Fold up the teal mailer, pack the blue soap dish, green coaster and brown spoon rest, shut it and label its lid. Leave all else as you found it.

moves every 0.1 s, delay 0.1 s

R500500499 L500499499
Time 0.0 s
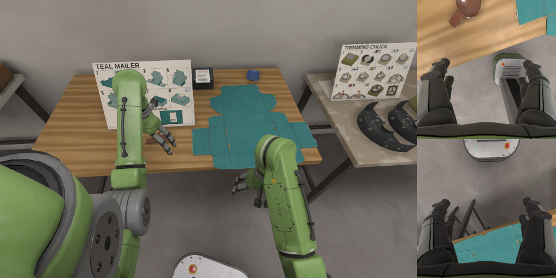C553 R537662318500600500405500531126t518426647i518574647m482574647r482426647e548619245 L448645359500600500595500469126t518574647i518426647m482426647r482574647e454610287

B502497503
B506489510
B512477521
B518466531
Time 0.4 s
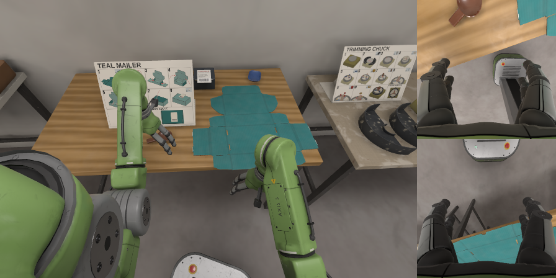C553 R538662319501600500405501531126t518426647i518574647m482574647r482426647e550619245 L449645359500600500595500469126t518574647i518426647m482426647r482574647e456610288

B523457540
B527450546
B530445551
B532443554
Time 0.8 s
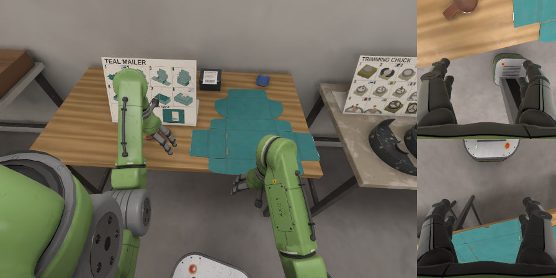C553 R537662319500600500405500531126t518426647i518574647m482574647r482426647e548619245 L448645359500600500595500469126t518574647i518426647m482426647r482574647e454610288

B531444553
R499499500 B530446550
B527451545
B523458539
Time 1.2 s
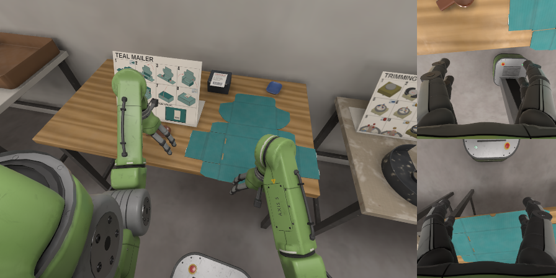C553 R537662318500600500405500531126t518426647i518574647m482574647r482426647e547619245 L448645359500600500595500469126t518574647i518426647m482426647r482574647e453610287

B517467531
B511478521
B505490510
hold
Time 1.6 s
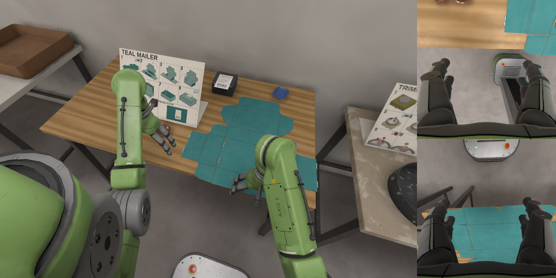C553 R536662318499600500405500531126t518426647i518574647m482574647r482426647e546619244 L447645359499600500595501469126t518574647i518426647m482426647r482574647e452610287

hold
hold
hold
hold
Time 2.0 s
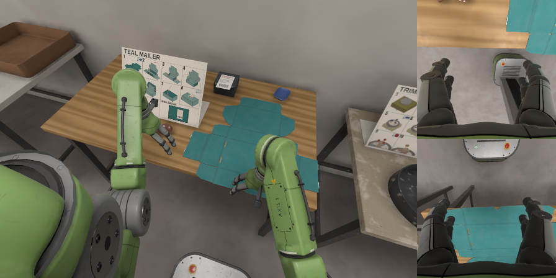C553 R537662318500600500405500531126t518426647i518574647m482574647r482426647e549619245 L448645359500600500595500469126t518574647i518426647m482426647r482574647e455610287

hold
hold
hold
R527499514506495492500t500502500i500499500m500499500r500501500 L510504509502499499500t500498500i500502500m500502500r500498500
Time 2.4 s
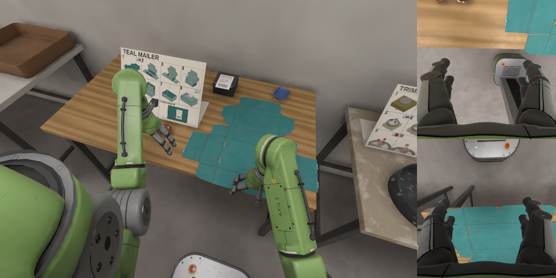C553 R537662318500600500405500531126t518426647i518574647m482574647r482426647e548619245 L448645359500600500595500469126t518574647i518426647m482426647r482574647e453610287

R555498529512490483500t500507500i500493500m500493500r500507500 L521509519504497498500t500493500i500507500m500507500r500493500
R568498536514489480500t500512500i500488500m500488500r500512500 L527511524504496498500t500488500i500512500m500512500r500488500
R568497534514489479500t500511500i500489500m500489500r500511500 L528511523504496498500t500489500i500511500m500511500r500489500
R568490530512489477500t500508499i500490499m500490499r500510499 L527511523506497498500t500491500i500511500m500511500r500489500e507507508
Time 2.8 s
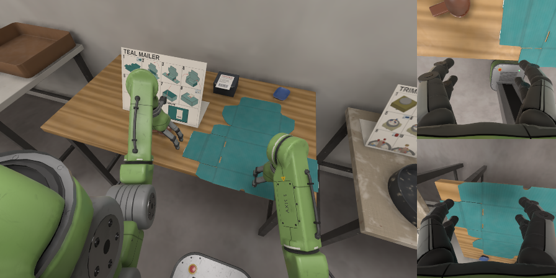C553 R563661332524595519404520518109t518438647i518562647m482562647r482438647e549623246 L458649368502600505596499474109t518562647i518438647m482438647r482562647e456614293

R567482524510489475500t500506500i500489500m500489500r500511500 L526511522509498499500t500494500i500511500m500511500r500489500
R567478521509490474500t500505500i500489500m500489500r500511500e504505500 L526511522510499499500t500496500i500511500m500511500r500489500e504508501
R567477520509490473500t500506500i500488500m500488500r500512500 L526510522510499499500t500495500i500511500m500511500r500489500
R564473515507491472500t500507500i500489500m500489500r500511500 L526511523511500500500t500493500i500511500m500511500r500489500
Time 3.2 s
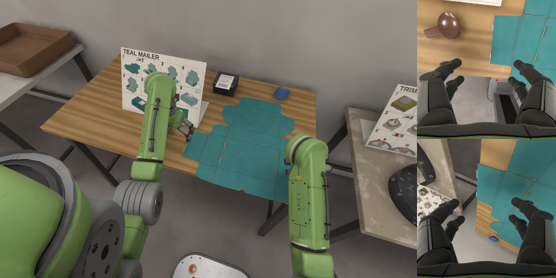C553 R592653343550579535414551508088t518445647i518549647m482549647r482451647e551625247 L469654379504599516597500476089t518555647i518450647m482450647r482550647e459617296

R562467510504492471500t500508500i500488500m500489500r500511500 L527512523512501501500t500492500i500511500m500511500r500489500
R560464507503493471500t500508500i500488500m500488500r500512500 L527512523512501501500t500491500i500512500m500512500r500488500
R558463505502493471500t500509500i500488500m500488500r500512500 L527511522513501501500t500491500i500512500m500512500r500488500
R553460501500494470500t500509500i500495500m500495500r500505500 L526511522514503501500t500491500i500512500m500512500r500488500
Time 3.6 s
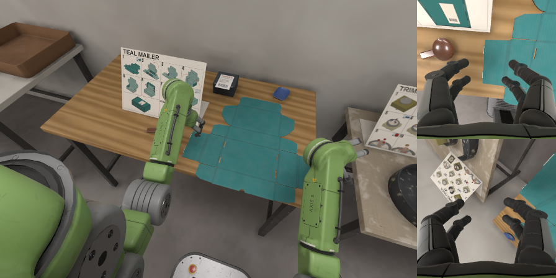C553 R618638347572552545440580502064t518455647i518535647m482536647r482464647e553627247 L480660389502595532597506475064t518544647i518464647m482464647r482536647e462622297

R547456496499496469500t500509500i500495500m500495500r500505500 L526511522515504502500t500492500i500512500m500512500r500488500
R544455493498497469500t500511500 L526512522516505502500t500489500i500513500m500513500r500487500
R543454492496497469500t500508499i500486497m500486497r500514497 L525511521515505502500t500488500i500513500m500513500r500487500
R537454490494498469500t500501500i500498500m500498500r500502500 L516507512510503501500t500487500i500512500m500512500r500488500
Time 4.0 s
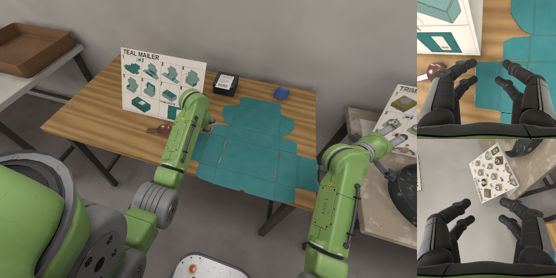C553 R637619346585520548479598496045t518468647i518529646m482529646r482471646e555629248 L491664399502587550595514471037t518532647i518479647m482479647r482521647e466627297

R530454487493499469500t500501500i500499500m500499500r500501500e504500498 L506501504t500487500i500506500m500506500r500494500e502510499
R526454485492500469500t500502500i500505501m500505501r500495501e502498498 Lt500487499i500505499m500505499r500495499e500509500
R520452487493500468500t500503500 Lt500496499i500507498m500507498r500493498
R495443503498493465500 Lt500488495i500522491m500522491r500478491
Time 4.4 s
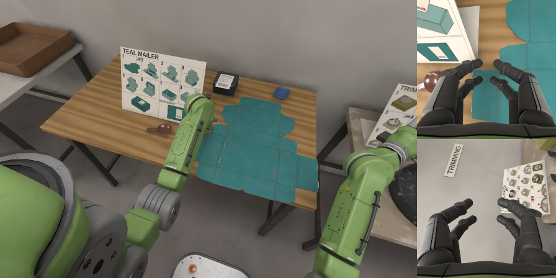C553 R649598341586487549523596485043t518469646i518529646m482529646r482471646e557628247 L492664401502585553594515471014t518517646i518487646m482487646r482513646e466629296

R467440520502486464500 Lt500496500i500500501m500500501r500500501
R451451527502482468500 Lt500492498i500507497m500507497r500493497
R447464527500480472500 Lt500504502i500489504m500493502r500507502
R445474527498479474500 Lt500502501
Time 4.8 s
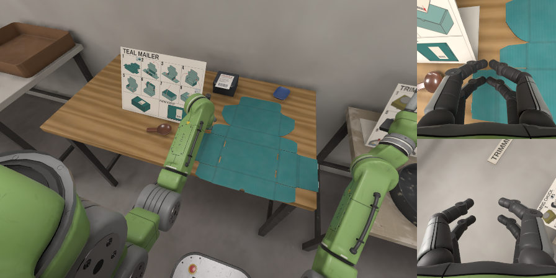C553 R631577351559452565565576497043t518470646i518530646m482530646r482470646e558636249 L492664401502585553594515471000t518511645i518495644m482493645r482507645e466629296

R442485527495479476500 Lt500502502m500494502r500506502
R438493527492478477500e505517509 Li500497501
R432505526488476476500
R426519526483474475500
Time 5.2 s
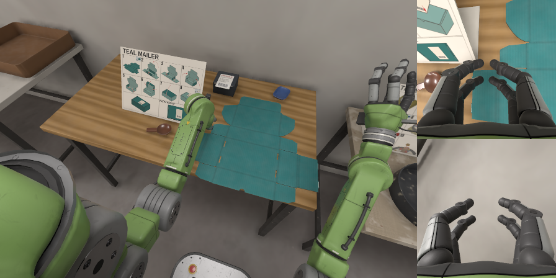C553 R605575363518447583585551513043t518470646i518530646m482530646r482470646e559644252 L492664400502585553594515471010t518513647i518487647m482487647r482513647e466629296

R445537529477481481500
R474551534472491489500
R500558534469501495500
R516560529468508497500e505491514 Le500499501
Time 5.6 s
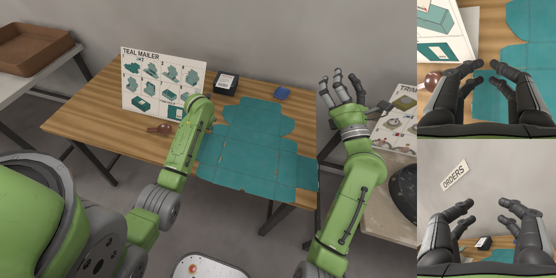C553 R591595378497480598591539510043t518470646i518530646m482530646r482470646e560641255 L492664401502585553594515471010t518513647i518487647m482487647r482513647e466629296

R528558519469515499500e504492513
R537554510471520500500e503492514
R545545499474525500500
R551539491477529499500
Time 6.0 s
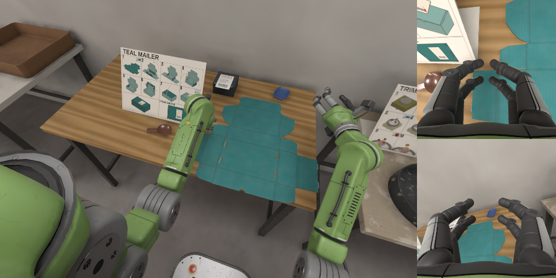C553 R606620383523520595589535471043t518470646i518530646m482530646r482470646e561639259 L492665400502585553594515471010t518513647i518487647m482487647r482513647e466629296

R525547488475519501500
R484566489470502507500
R455577484466490511500
R445574478465484511500
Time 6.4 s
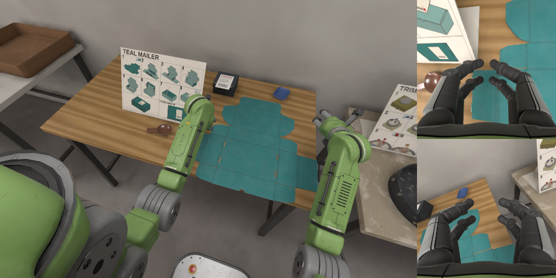C553 R605647377528558577584523451043t518470646i518530646m482530646r482470646e560637261 L492665400502585553594515471010t518513647i518487647m482487647r482513647e466629296

R444566470466480510500
R446559464467478510500
R476534474476483504500
R519503492490491495500
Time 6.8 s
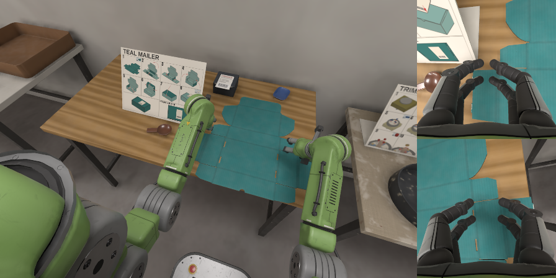C553 R586671364504587549593514467043t518470646i518530646m482530646r482470646e559635263 L492665400502585553594515471010t518513647i518487647m482487647r482513647e466629296

R546485504499496490500
R551482506501498489500
R538486504501499491500
R516493501
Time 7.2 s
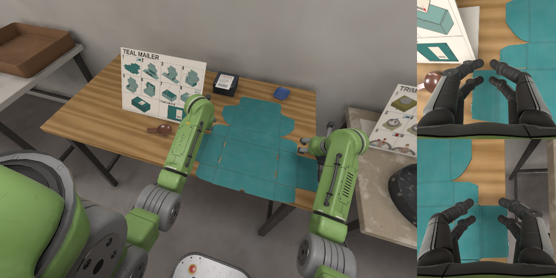C553 R604665366514586549596501471043t518470646i518530646m482530646r482470646e564632268 L492665400502585553594515471010t518513647i518487647m482487647r482513647e466629296

hold
hold
R499498499
L500500499
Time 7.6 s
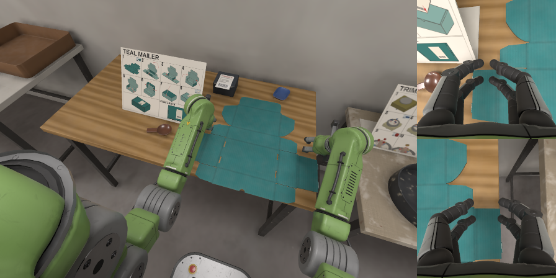C553 R605665366515586549596500471043t518470646i518530646m482530646r482470646e565632268 L492665400502585553594515471010t518513647i518487647m482487647r482513647e466629296

R501508504 L504508503
R504519511 L509519509
R505526515 L509526514
R505528516501500500500 L505528516500500500500
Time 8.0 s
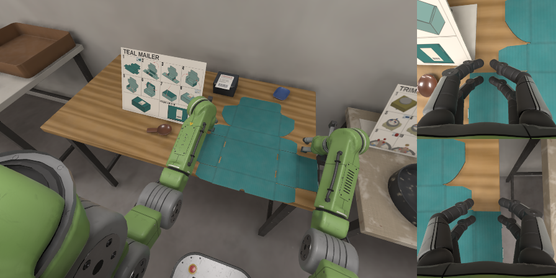C553 R606671370515586549596500471043t518470646i518530646m482530646r482470646e566632271 L495672404502585553594515471010t518513647i518487647m482487647r482513647e468629299

R504524513 L501523514
R502516509 L500516510
R502511507 L500512507
R502511506 L500512506
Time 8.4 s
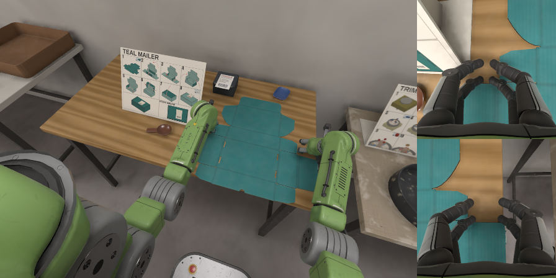C553 R608680375515586549596500471043t518470646i518530646m482530646r482470646e567632273 L495680409502585553594515471010t518513647i518487647m482487647r482513647e468629303

R501508504 L499508504
R500503501
R498502496 L498504496
R496502490499500500500 L496504491499499501500r500503502
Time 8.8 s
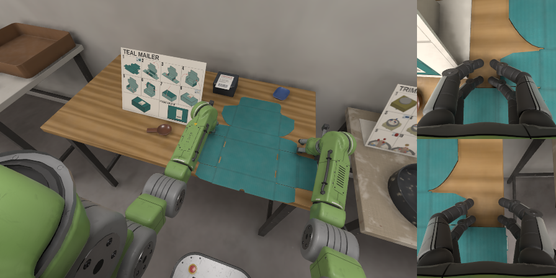C553 R608682376515585550596500471043t518470646i518530646m482530646r482470646e567632275 L496681411502585553595515471010t518513647i518487647m482487647r482511645e469629304

R494503483498500501500 L494504483497499501500
R493503477497500501500 L493504478497500501500r500505502
R492503474496501501500 L492504476497501501500
R492503474496501501500m500501501e493510484 L492504476497501501500r500507503
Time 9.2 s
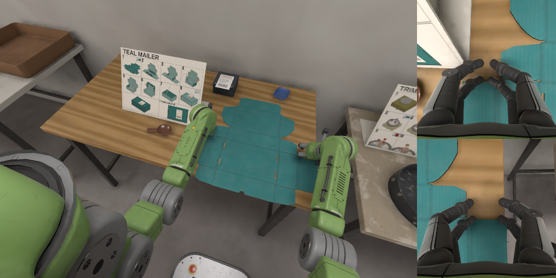C553 R606682368514587547596500471043t518470646i518530646m482530646r482470646e565634269 L493681403502586551594515471010t518513647i518487647m482487647r482510645e467631298

R492503474497501501500 L492504476497500501500r500507503
R492503474497501501500r500499501 L492504477497500501500
R492503474496500501500 L493504476496500501500r500508503
R492503474496500501500 L492504476496500502500r500508503
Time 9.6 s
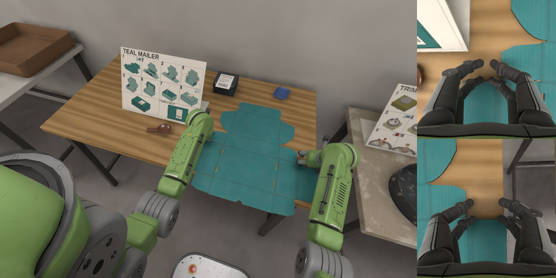C553 R603681358514589544595500470043t518470646i518530646m482530647r482470647e562637262 L491681394501588548594515470010t518513647i518487647m482487647r482511646e465633292

R492503474496501501500 L492504476497500502500r500509503
R492503474496501501500 L493505476497500501500
R493503480 L494505481497500501500r500508503
R496503489498500501500 L496505489
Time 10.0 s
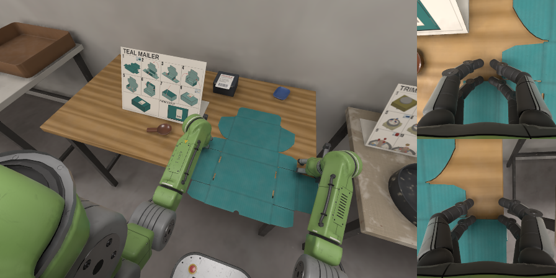C553 R600681349513591540595500469043t518470646i518530646m482530647r482471647e559638256 L488681386500589545594515470010t518513647i518487647m482487647r482512646e463634286

L498505495r500509503
R499503498r500498500 L499504496
R499492499 L499494498
R500477502500500500500 L501479502
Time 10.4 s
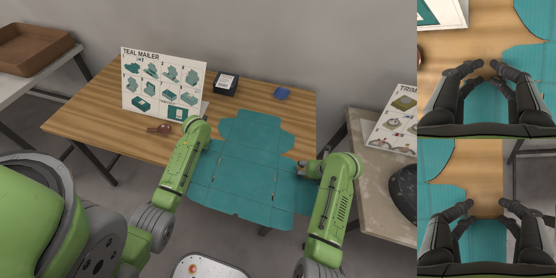C553 R600681348513591539595500469043t518470646i518530646m482530647r482470647e559638255 L488680385499590544594516469010t518513647i518487647m482487647r482515647e462633285

R501474504m500500499r500499500 L501475504r500505502
R501486502r500501500 L500486501r500496499
Rr500501500 Lr500494498
L500499499r500494498
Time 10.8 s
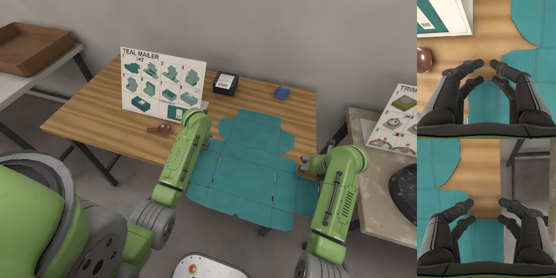C553 R600674349513591539595500469043t518470646i518530646m482530646r482470647e560636257 L488674386499590544594516469010t518513647i518487647m482487647r482517648e463632287

hold
hold
R486500493497483492500t500496500i500504500m500504500r500496500 L506497510490502484500t500504500i500496500m500496500r500503500
R472501487495465484500t500492500i500508500m500508500r500492500 L512494520481503468500t500509500i500490500m500491500r500508500
R465501484494457480500i500508500e491504487 L512490526479502458500t500514500i500485500m500486500r500514500e487480554
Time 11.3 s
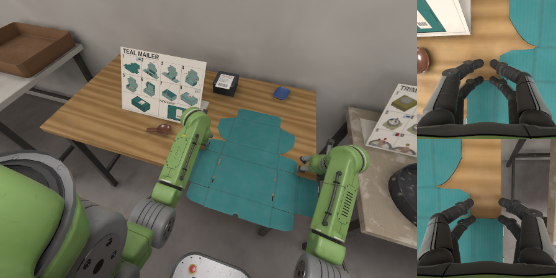C553 R596674348513591539599492485047t518468646i518531646m482532646r482468647e557638254 L490674389513593535594499467014t518515647i518486647m482485647r482515647e462628296

R465502484493457479500 L512491525481500456500t500517500i500483500m500483500r500517500
R465502482494457479500 L512491524485496455500t500517500i500482500m500481500r500518500
R465502479494458480500 L513491522488492455500t500517500i500482500m500481500r500519500
R465502478493458480500 L513493520491488454500t500515500i500483500m500483500r500516500
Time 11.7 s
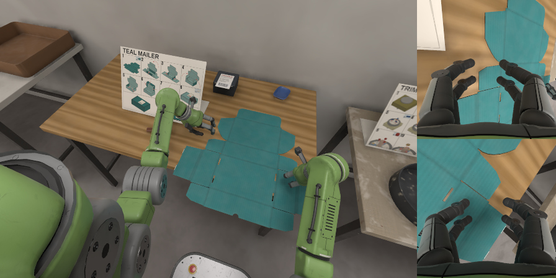C553 R582674340516590540581465546059t518462646i518538646m482538646r482462647e551640242 L498670398567573514574437477054t518535647i518466647m482466647r482534647e455622313

R466502479493458480500 L512493518494486458500
R467502480493458480500 L507496512497489473500
R469501481494458480500
R471500482494458479500
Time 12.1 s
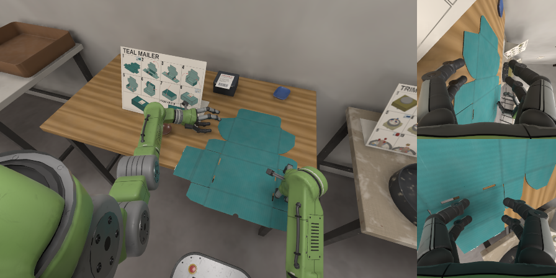C553 R568675332518589542527454585059t518462646i518538646m482538646r482462647e549641230 L503667405591536522539408492079t518547647i518452647m482452647r482547647e452623317

R472500483494458478500
R471501483495458478500
R470502482495458478500
R469502481495459478500
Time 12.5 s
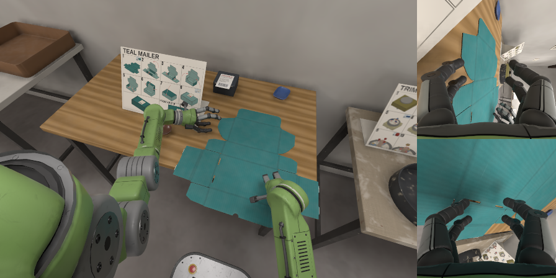C553 R555675325519586547458464583059t518462646i518538646m482538646r482462647e551641220 L503667405591536522539408492080t518548647i518452647m482452647r482547647e451623317

R468504480495459477500
R466505478496459476500
R468506478497462478500
R480504485498476486500
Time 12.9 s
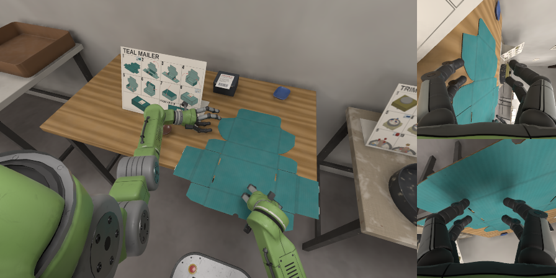C553 R541677317519582553411492544059t518462646i518538646m482538646r482462647e559640212 L503667405591536522539408492080t518548647i518452647m482452647r482547647e451623317

hold
R499500499
hold
hold
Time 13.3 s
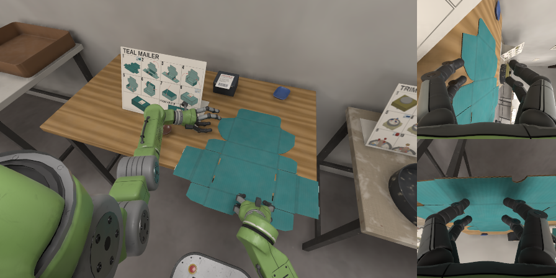C553 R538678314518582555405500531059t518462646i518538646m482538646r482462647e560640212 L503667405591536522539408492080t518548647i518452647m482452647r482547647e451623317

hold
L500498498
R500499498
hold
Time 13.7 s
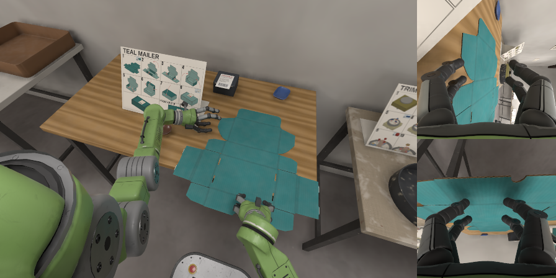C553 R538678314518582555405500531059t518462646i518538646m482538646r482462647e560640212 L503667405591536522539408492080t518548647i518452647m482452647r482547647e451623317

hold
hold
R500507499
R500515499
R501518499
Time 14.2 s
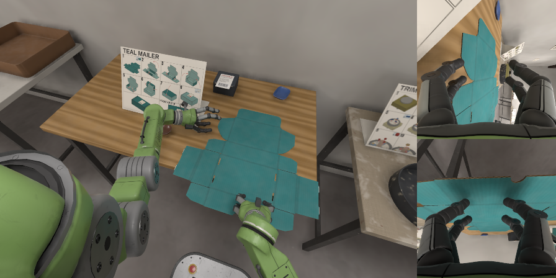C553 R538680314518582555405500531059t518462646i518538646m482538646r482462647e561640212 L503667405591536522539408492080t518548647i518452647m482452647r482547647e451623317

R501517499 L502500499
R500512499 L510504499
L519508500
L524506501
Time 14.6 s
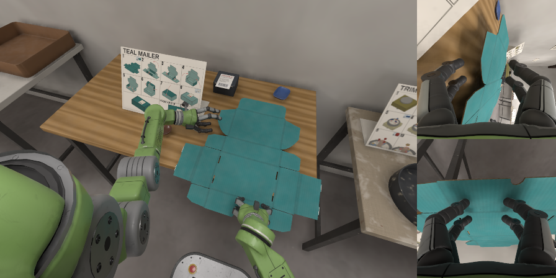C553 R538685314518582555405500532059t518462646i518538646m482538646r482462647e561640211 L506668405591536522539408492080t518548647i518452647m482452647r482547647e453624318

L526503501
L527500501
L525499500
Ri500501501 L515499500
